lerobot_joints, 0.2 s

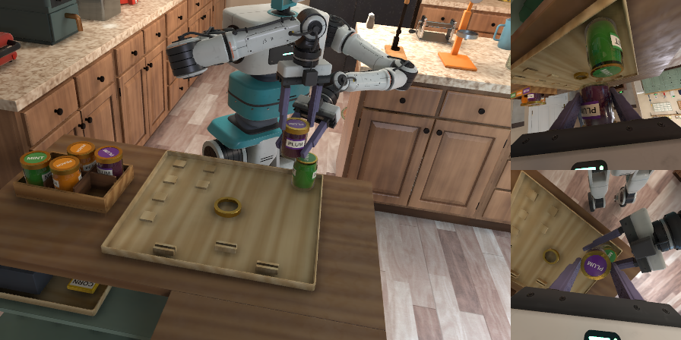R joints 106 46 -80 107 107 -107 81, 410 -200 1112, 0 0 -100, 28 96 0, 71. L joints 76 16 -87 113 41 -41 42, 412 -207 1038, 30 -83 -47, 94 34 0, 68. Torso joints 388. Base. Camera 1176 -938 1636, -66 52 -54, 58 81 8
{"right_j1.pos": 105.9, "right_j2.pos": 45.8, "right_j3.pos": -80.0, "right_j4.pos": 106.9, "right_j5.pos": 107.5, "right_j6.pos": -106.8, "right_j7.pos": 81.1, "right_grip.pos": 55, "left_j1.pos": 76.3, "left_j2.pos": 15.9, "left_j3.pos": -86.8, "left_j4.pos": 112.7, "left_j5.pos": 41.4, "left_j6.pos": -41.1, "left_j7.pos": 41.6, "left_grip.pos": 53, "t1.pos": 387.6, "forward.pos": 0.0, "left.pos": 0.0, "turn_left.pos": 0.0}

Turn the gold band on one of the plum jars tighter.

{"right_j1.pos": 106.0, "right_j2.pos": 45.8, "right_j3.pos": -80.0, "right_j4.pos": 106.8, "right_j5.pos": 107.6, "right_j6.pos": -107.0, "right_j7.pos": 81.3, "right_grip.pos": 47, "left_j1.pos": 76.2, "left_j2.pos": 15.9, "left_j3.pos": -86.8, "left_j4.pos": 112.8, "left_j5.pos": 41.3, "left_j6.pos": -41.1, "left_j7.pos": 41.6, "left_grip.pos": 50, "t1.pos": 387.8, "forward.pos": 0.1, "left.pos": 0.0, "turn_left.pos": 0.0}
